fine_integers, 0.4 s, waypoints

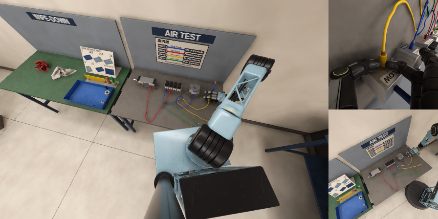R 589 -370 45, 38 63 -68, 20 66 73, 8, tips 0 -17 158, 30 94 177, 0 14 159, -30 94 176. Camera 2 195 1093, 45 -6 -89, -13 -99 0
58885,-36951,4497,4949,26014,10949,784,0,-1747,15790,3034,9364,17673,0,1367,15921,-3034,9433,17643

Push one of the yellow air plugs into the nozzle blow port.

58894,-36968,4477,4915,26004,10936,0,0,-316,14935,3034,9399,17658,0,-1034,14227,-3034,9373,17652
